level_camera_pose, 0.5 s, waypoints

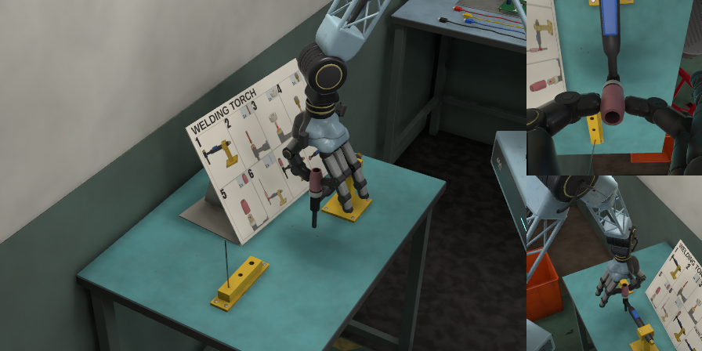R 111 1017 1431, -1 100 0, 80 0 -60, 23, tips 0 -26 158, 30 99 175, 0 20 159, -30 98 176. Camera 1196, 0 57 82, 100 0 0
R528754608499600500580500440023t500500500i500500500m500500500r500500500

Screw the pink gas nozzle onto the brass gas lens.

R527754608499600500488500401008t500506497m500491496
